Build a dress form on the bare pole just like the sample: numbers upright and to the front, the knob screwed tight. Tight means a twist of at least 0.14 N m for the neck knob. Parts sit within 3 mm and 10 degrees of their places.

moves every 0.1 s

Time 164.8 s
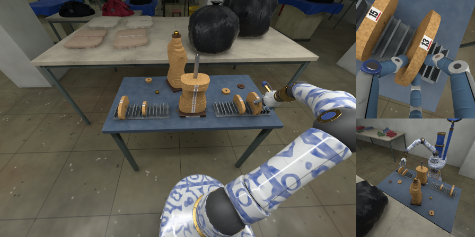C548 R619637404497581558600500504028t500478647i520511647m482511647e588560297 E493549

Rt500500499i496498500m505497500
Rt500499500i496497500m501499500
Ri495497500m500499499
Ri495497500
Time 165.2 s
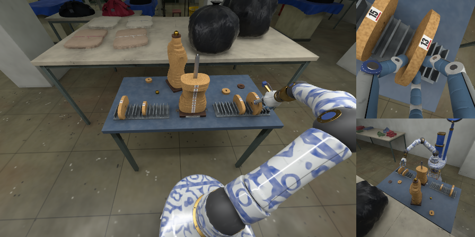C548 R619637404497581558600500504024t500477647i515509647m485510647e588560297 E493549

Ri495496499
Rt500501499i495496499
Rt500507498i495496497m506496498
Rt500515494i487491492m515491492
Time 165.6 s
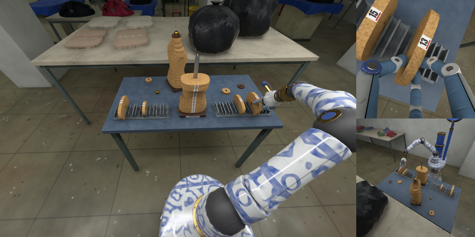C548 R619637404497581558600500504018t500478647i510508647m487508646e588560297 E493549

R500496500t500521490i480487485m522487486
R500489500t500521489i481485485m518487487
R499479501501501500500t500522489i486485488m512487490
R497469503502502500500t500521490m511487491
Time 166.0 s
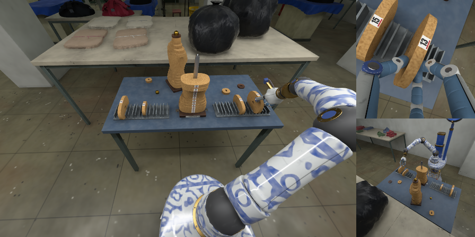C548 R619631404498581559600500503011t500479646i505507644m494507643e586558297 E493549

R490466509505505500500i487484489
R482469519509511501500i488484489m511486491
R474476528513515503500
R469483534517517505500i489483489m510486491
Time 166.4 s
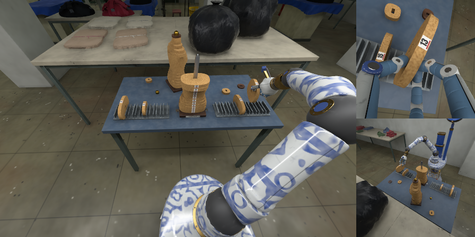C548 R610619414507571570599505486010t500479647i505507644m494507643e578551297 E493549

R466489535520518507500
R465492533521517508500t500522489m509486492
R464491528521516509500
R463487521522515510500i490483490m508485492
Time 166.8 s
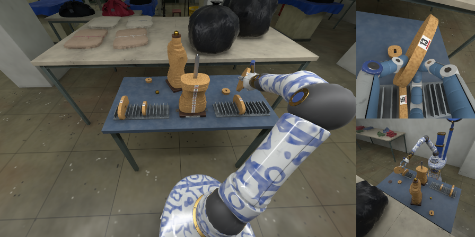C548 R595614428519549585591525466010t500478647i505506644m493506643e568547302 E493549

R461480513521515511500
R458471504520516512500t500523488i491482490
R456464496519516512500
R456460489519515513500i492482490m507485493
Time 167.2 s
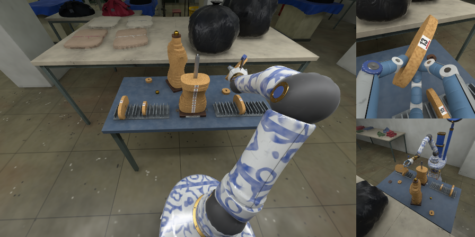C548 R578600428533527590574552457010t500478647i505506644m493506643e555542302 E493549

R456457484518513513500
R456457481518512513500i493482491m506485493
R457458479519512514500
R458459478519511514500
